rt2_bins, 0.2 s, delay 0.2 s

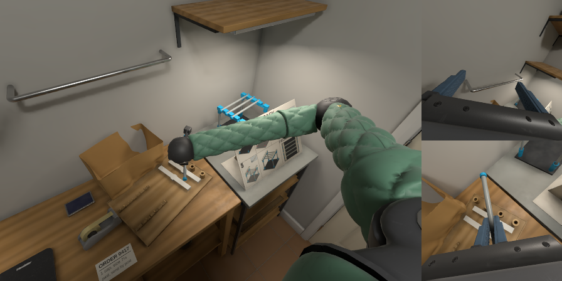R 682 -130 177, 58 -15 -80, -29 -96 -3, 11. L 620 332 679, 91 -40 -7, -39 -92 6, 110. Base. Head -22 45. Camera 137 -27 811, 65 -27 -71, -37 -93 0

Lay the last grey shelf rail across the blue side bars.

0 145 94 139 130 127 100 255 128 128 128 128 128 128 0 128 128 128 128 128
